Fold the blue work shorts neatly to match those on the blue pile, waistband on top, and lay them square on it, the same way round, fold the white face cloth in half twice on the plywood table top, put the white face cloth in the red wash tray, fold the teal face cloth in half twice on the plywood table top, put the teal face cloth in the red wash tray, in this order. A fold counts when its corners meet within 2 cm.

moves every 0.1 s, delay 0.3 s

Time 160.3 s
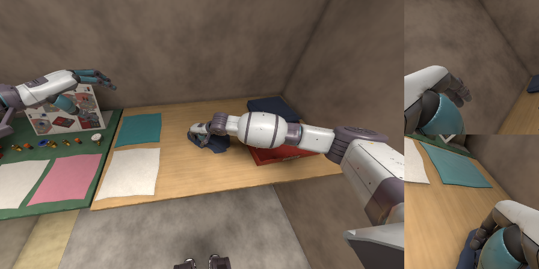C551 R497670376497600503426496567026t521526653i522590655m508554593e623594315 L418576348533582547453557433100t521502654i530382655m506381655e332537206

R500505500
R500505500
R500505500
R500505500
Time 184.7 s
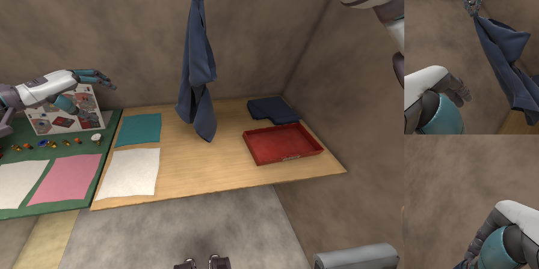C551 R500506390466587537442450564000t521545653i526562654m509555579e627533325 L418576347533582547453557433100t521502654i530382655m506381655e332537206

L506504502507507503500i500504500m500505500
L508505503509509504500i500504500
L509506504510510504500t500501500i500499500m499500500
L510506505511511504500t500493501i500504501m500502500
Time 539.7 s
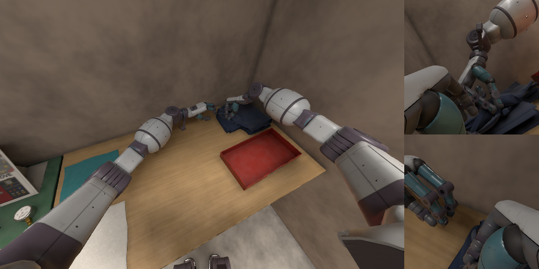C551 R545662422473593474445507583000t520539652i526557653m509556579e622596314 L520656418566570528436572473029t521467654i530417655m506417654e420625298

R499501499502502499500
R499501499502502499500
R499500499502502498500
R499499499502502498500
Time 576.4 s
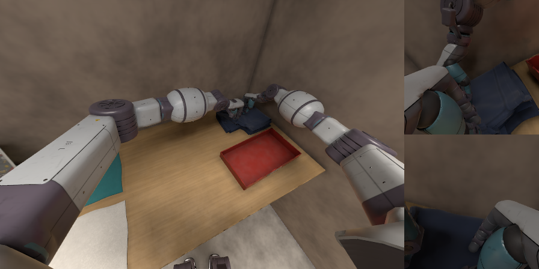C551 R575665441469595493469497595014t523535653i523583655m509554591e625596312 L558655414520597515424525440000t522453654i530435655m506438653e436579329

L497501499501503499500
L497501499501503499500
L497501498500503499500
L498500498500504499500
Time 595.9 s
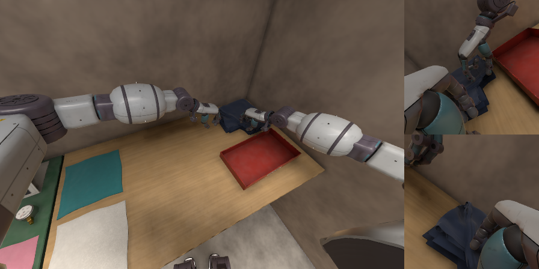C551 R572662403486597522447474581027t522526653i522590655m509555593e655588280 L517645387512599506413514453024t521465653i530420655m506420655e391567317

R505499501
R505500501
R504500501
R503500501
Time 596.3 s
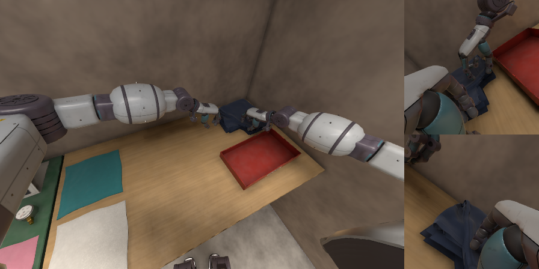C551 R574662404486597522447475581027t522526653i522590655m509555593e656587280 L517645387513599506413514453024t521465653i530420655m506420655e391567317

hold
hold
hold
R498498499500500501500
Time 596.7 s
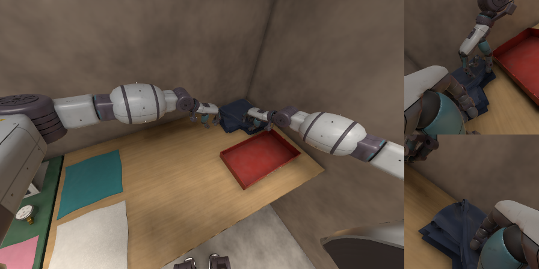C551 R575662404486597522447474581027t522526653i522590655m509555593e656586280 L517645387512599506413514453024t521465653i530420655m506420655e391567317

R496496498
R493494497500499500500
R490492496
R488489496498499499500
R488489495497499498500
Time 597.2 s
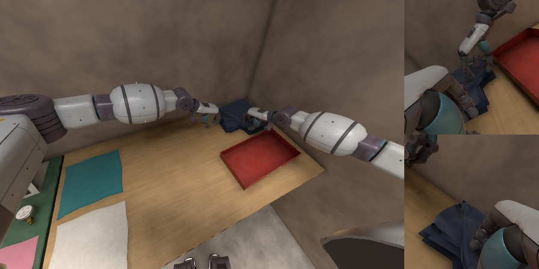C551 R574661404486597522447474581027t522526653i522590655m509555593e656586279 L517645387512599506413514453024t521465653i530420655m506420655e391567317

R487488494497499498500
R487489493497498498500e500494506
R489488494497498498500
R489488494497499498500
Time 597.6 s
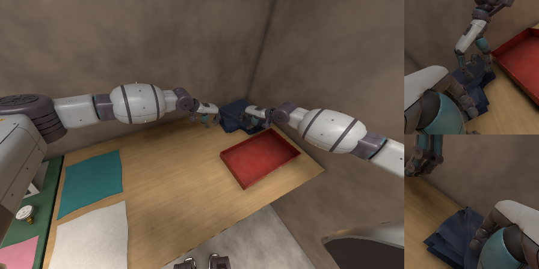C551 R569656402487597519446477581027t522526653i522590655m509555593e656586281 L517645387512599506413514453024t521465653i530420655m506420655e391567317

R489489493497499498500
R490490493497499498500
R493492495
R495494497498500499500
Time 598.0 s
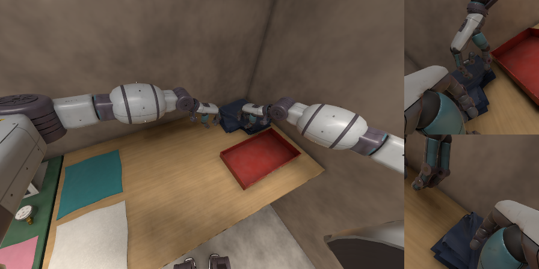C551 R564651398490598515444482581027t522526653i522590655m509555593e656584282 L517644387512599506413514453024t521465653i530420655m506420655e391567316

hold
hold
hold
B498501501
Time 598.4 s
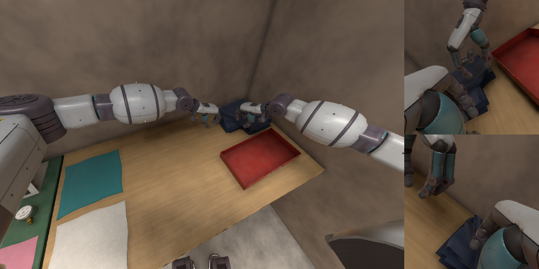C551 R562648396492599512443486581027t522526653i522590655m509555593e655583284 L517645387512599506413514453024t521465653i530420655m506420655e391567316

B491504505
B480508511
B469512517
B460516521
B452519525
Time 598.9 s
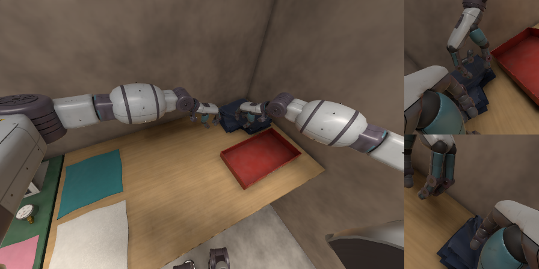C551 R562649396491599511443486581027t522526653i522590655m509555593e655583283 L517645386512599506413514453024t521465653i530420655m506420655e390567315

B445522529
B440523532
B438524533
B437524534
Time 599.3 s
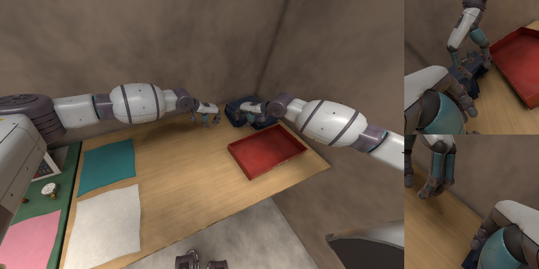C551 R562648396491599511443486581027t522526653i522590655m509555593e655583284 L517645387512599506413514453024t521465653i530420655m506420655e391567316

B438524533
B440523532
R501501500 B445521529
B452519526
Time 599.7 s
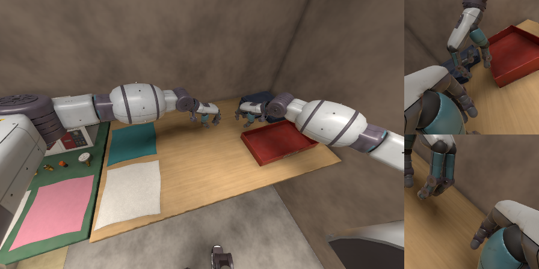C551 R562648396492599511443486581027t522526653i522590655m509555593e656583284 L517644387513599506413514453024t521465653i530420655m506420655e391567316

B460516522
B468513518
B478509512
B489504506
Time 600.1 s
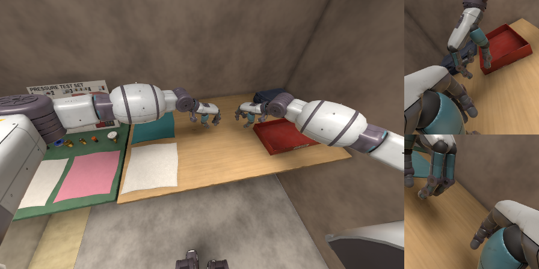C550 R562648397492599512443486581027t522526653i522590655m509555593e656583285 L517644387513599507413514453024t521465653i530420655m506420655e391567317

hold
hold
hold
hold
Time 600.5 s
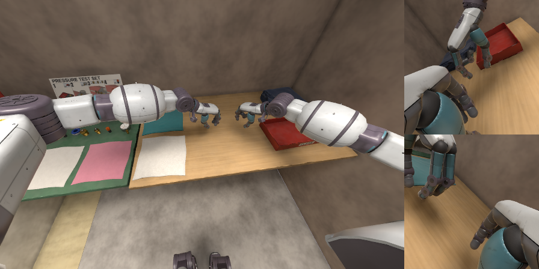C550 R562647397492599512443486581027t522526653i522590655m509555593e656583285 L517644387513599507413515453024t521465653i530420655m506420655e391567318

hold
hold
hold
hold
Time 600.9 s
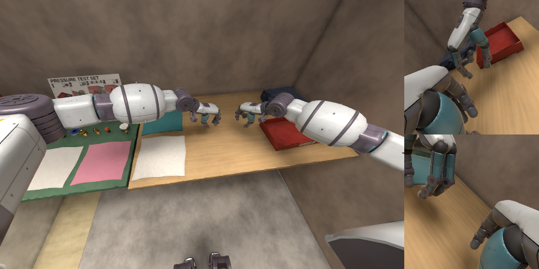C551 R562648396491599511443486581027t522526653i522590655m509555593e655583283 L517645386512599506413514453024t521465653i530420655m506420655e391567316

hold
hold
Li500499500
Lt500506501i499491502m500505496
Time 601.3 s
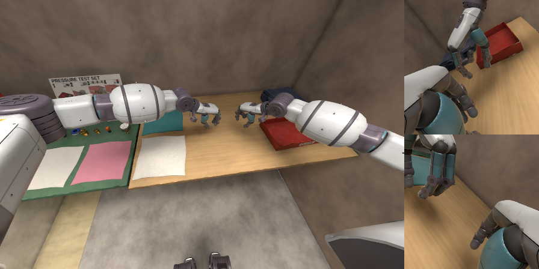C551 R562648396492599511443486581027t522526653i522590655m509555593e655583284 L517645387512599506413514453024t521465653i530420655m506420655e391567316

Lt500521503i497475503m501520480
Lt500534502i494462501m502527457
Lt500541497i493465497m502517451
Lt501529496i495476495m501506465
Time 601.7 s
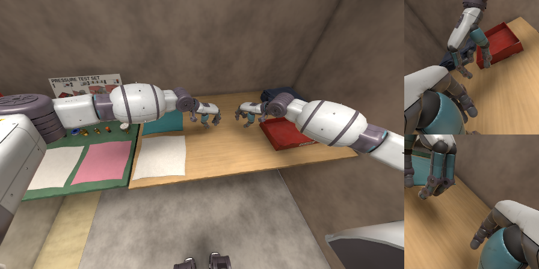C551 R562648396492599511443486581027t522526653i522590655m509555593e655583284 L517644387513599506413514453026t521466654i529418655m506421654e391567317

Lm501501484
Lm501500493
Lm500499495
Lm500499497
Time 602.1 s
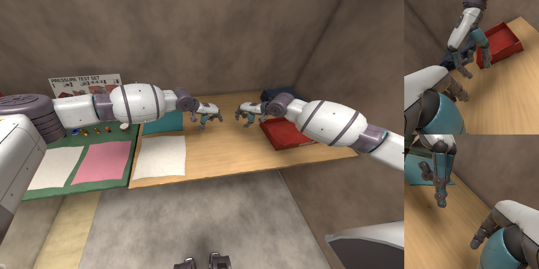C551 R562648396492599511443486581027t522526653i522590655m509555593e655583284 L517645387513599506413514453077t521508653i522375654m508446601e391567316

hold
R497500498t500503500i500497500 L496500499500499500500t500492501i500510502
R493500495500501500500t500506499i501493499m500499499 L489500496500497500500t500489501i500513502
R486500491500503500500t500501500i500498500m500499500 L479500493499495500500t500487501i500514501
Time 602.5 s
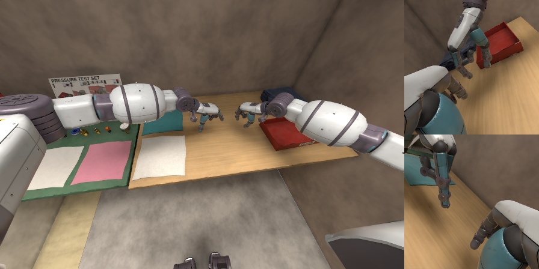C551 R562648396492599511443486581027t522526653i522590655m509555593e655583284 L517645387512599506413514453085t522513652i522370653m508446593e391567316

R480500487499504499500t500502500i500497500 L470500490499493501500t499489500i499511500
R474500483499505499500t500499500i500502500 L462500488500491501500t499489500i499510500
R471500481499505499500i500501500 L458500485499490501500t500489500i500510500e466498474
R469501479499505499500 L457500483499489501500t500489500i500511500e466498472
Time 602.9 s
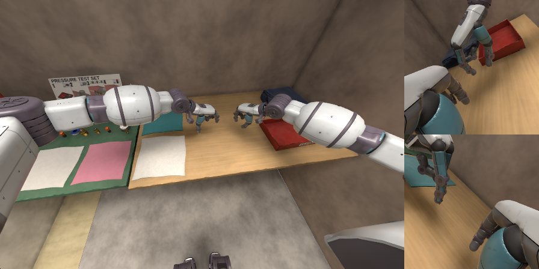C551 R557648393492599511445486582021t522529653i523586655m509554593e655584284 L510645385512599506415513448064t522500653i522386655m509446593e387567314

R469500479499505499500 L458499483499489501500t500489500i500511500
R468501478498506499500t500500501 L458501481499489502500t500490500i501511500
R469500478499506499500 L458501481499489502500t500491500i501511500
R468500478499505498500 L459500480499489501500t500491500i501505500
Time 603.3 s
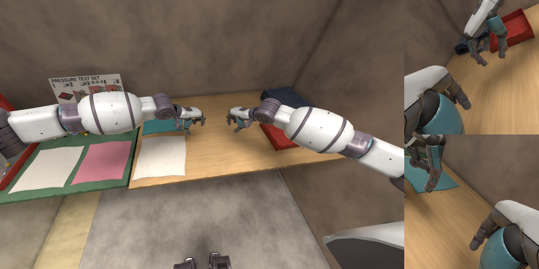C551 R546648385494599510451488586022t522529653i523587655m509554593e652589285 L493644378510599507424512436044t522487653i521399655m509446593e373567303

R468500477499505498500 L460500479498489501500t500492500i500505500e474498468
R468500477499505499500e481518511 L461500479498489501500t500495499i501508499m500500499e476496468
R468501476498505499500e479518511 L462500479499489502500t500501500i500501500m500499500e477496467
R468500476498505499500e476520512 L463501478499489502500t500499500i499500500m500500501
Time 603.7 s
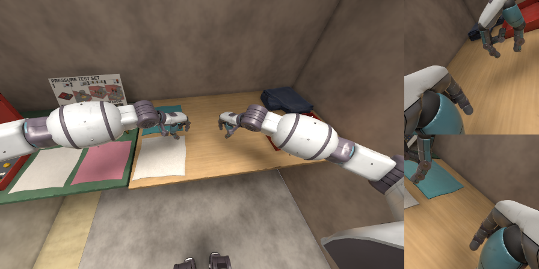C551 R532648376496600509458490590022t521529654i523587655m509554593e646597288 L475645370507599507436510424027t521476653i522410655m509446593e360568289

R467501475499506499500e473522511 L464501478499489502500t500495499i500504499m499500500
R467501475499506499500 L464502477498488501500t501485497i502515497m500500496
R467502475499505499500 L465502476498486501500t500501500i500499500m500499500
R467506474498505499500 L465507475498485501500t500504501m500500501
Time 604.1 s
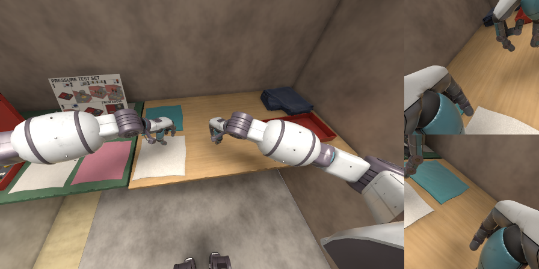C551 R519648365497600507466492594022t521529654i523587655m509554593e637605292 L459644360504600507449508414023t521473653i522413655m509446593e350567274

R467508473498505499500 L466510474499485501500
R466509473499505499500e465524507 L467512473499485500500
R466511472499505499500e463523506 L468514471499485500500
R466513472499505499500e462524503 L469516470498485501500
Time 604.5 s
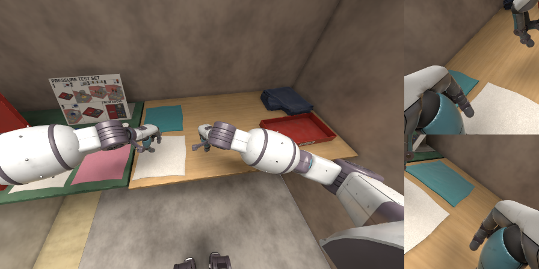C551 R505650355498600505474494596022t521529654i523587655m509554593e625616296 L444646350502600505468506405019t522470653i523415654m508445592e342566259

R467514471499505499500e461524500 L470519469498485501500
R468515472499505499500 L472519470498485501500
R470514474499504499500 L475518472499486501500
R475511478499503499500 L479515477499489501500
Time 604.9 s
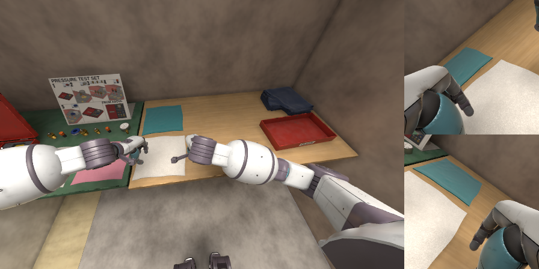C551 R490655342499600504481496598022t521529654i523587655m509554593e610626297 L430652338501600504490504401021t521471653i523413654m508446593e337566244

R481509484499503499500 L484511482499492501500
R489506490 L491507489499495501500
R495503496
hold
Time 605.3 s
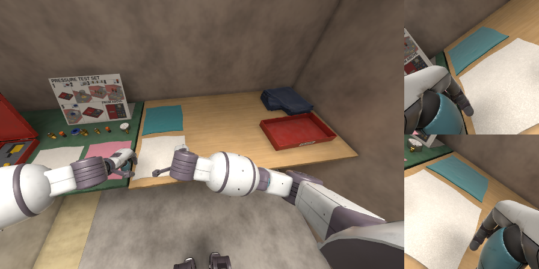C551 R479660332500600502487498599022t521529654i523587655m509554593e595635296 L420659327500600502508502400021t521471653i523413654m508446593e335565233

L500499501500500500500
L500500500
hold
R500504499 L500504499
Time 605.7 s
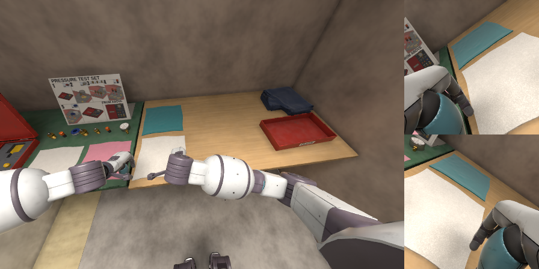C551 R476661330500600502488498599022t521529654i523587655m509554593e591637295 L418661325500600502511502401021t521471653i523413654m508446593e335564231

R500511498e504500497 L500512498
R500517497500500501500e505502495 L501518497
R499519497e504503493 L501519497e502506506
R500516496 L501515497
L500506499
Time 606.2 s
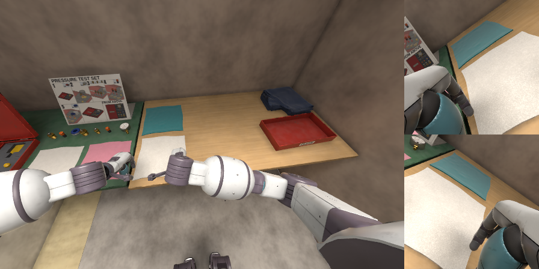C551 R477663330500600502488498599022t521529654i523587655m509554593e591637294 L418663324500600502512502401021t521471653i523413654m508446593e335565232

hold
hold
hold
hold
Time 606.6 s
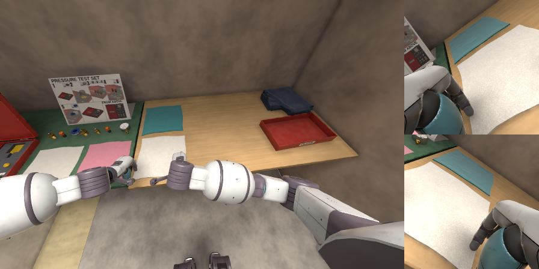C551 R476669329500600502488498599022t521529654i523587655m509554593e593638292 L419669323500600502512502401021t521471653i523413654m508446593e336567233

hold
L500499500
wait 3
R499502501 L501501500
R499504501 L501504500
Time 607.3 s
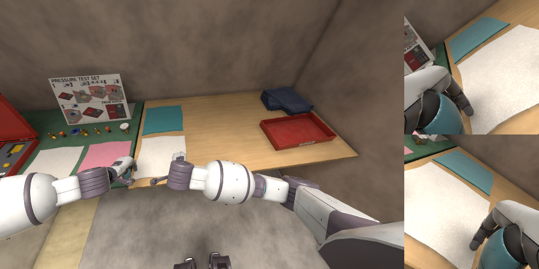C551 R476669329499600502488498599022t521529654i523587655m509554593e593638292 L419669323500600502512502401021t521471653i523413654m508446593e335567233

R500505500 L500506500
R500506500499501500500 L500506500
R500506500 L500505500
R500506500500500500500 L500506500
R500506500 L499506501
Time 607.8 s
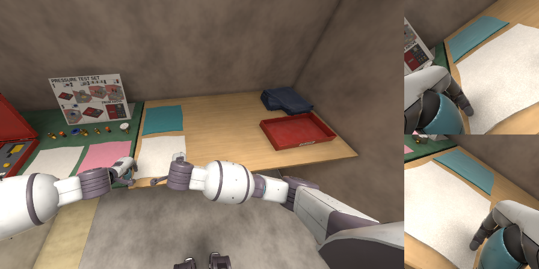C551 R476670329500600502488498599022t521529654i523587655m509554593e593639291 L419670323500600502511502401021t521471653i523413654m508446593e336568233

R500506500 L500506501
R500506500 L500506500
R500505500 L500505499
R500500500 L500500500
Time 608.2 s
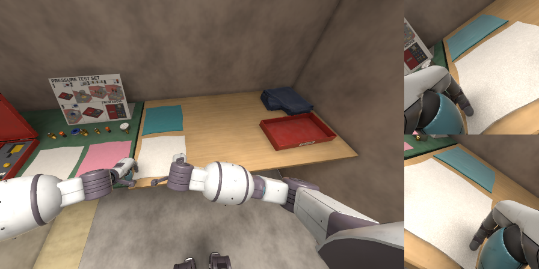C551 R476673329500600501489499599022t521529654i523587655m509554593e593639290 L419672323500600502512502401021t521471653i523413654m508446593e336569234

hold
hold
hold
hold
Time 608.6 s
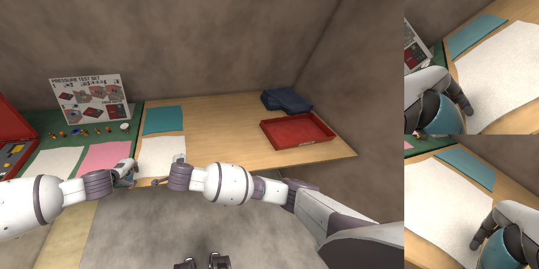C551 R476673329499600502489498599022t522529654i523588655m509554593e593640290 L419673324500600502512502401021t522471653i522413654m508446593e336570234

Ri499500500 Li499499501
hold
R500501500 L500501500
R500502500 L500502500
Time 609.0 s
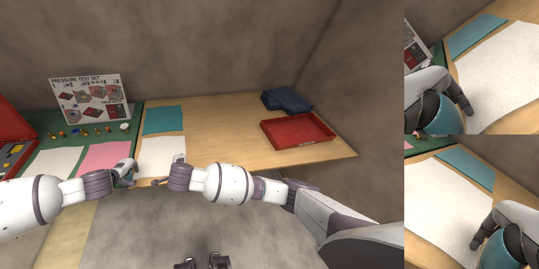C551 R476673329500600502489498599022t521529654i523587655m509554593e593640290 L419673323500600502512502401021t522471653i523413654m508446592e336569234

hold
R500502500 Li500498500
L500503500
R500503500
Rt500500499 L500502500
hold
R500502501
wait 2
Rt500500501i500498500 Lt500499500i500502500
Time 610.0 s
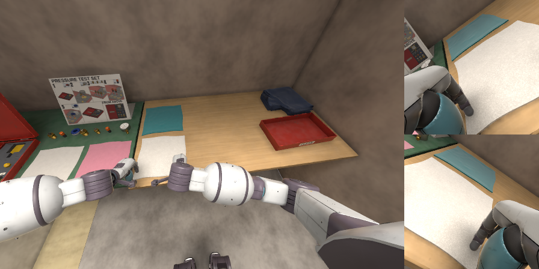C551 R476674329499600502489498599021t521529653i522587655m509554593e593640290 L419673323500600502512502401021t522471653i522413655m508446592e336570234

Rt500503501i501495500 Lt500496500i501505500
Rt500504500
Rt500505500i501495500 Lt500496500i501506500
Rt500506500i501495500 Lt500497500i501506500
Ri501495500 Lt500497501i501507500
Rt500504500i501494500 Lt500497500i501507499
Rt500505500i500494500 Lt500496500i501508499
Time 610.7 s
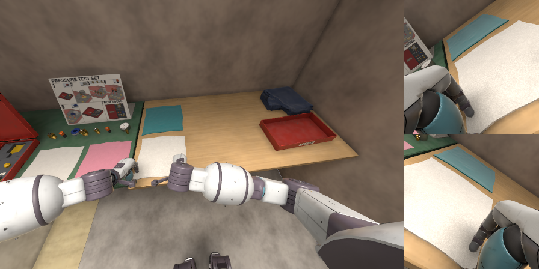C551 R476673329499600502489498599017t522532653i523584655m509554593e593640290 L419673324500600502512502401016t522467653i523415655m508446592e336570234

Rt499505500i500493500 Lt499495500
Rt500505500i501493500 Li500505500
Rt500505500i501492500 Lt499496500i500505500
Rt500505500i501491499 Lt500495500i500505500
